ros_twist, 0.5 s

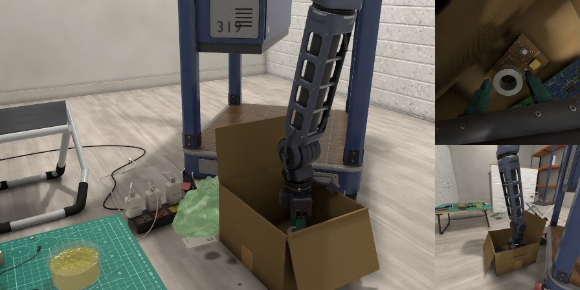R 486 121 45, -2 4 -100, 96 29 0, 60. Camera 1431 196 633, -89 -27 -35, -29 96 -1

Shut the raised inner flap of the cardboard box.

twist: {linear: {x: 0.000, y: 0.000, z: 0.070}, angular: {x: 0.00, y: 0.00, z: 0.00}}
gripper: {position: 0.060}
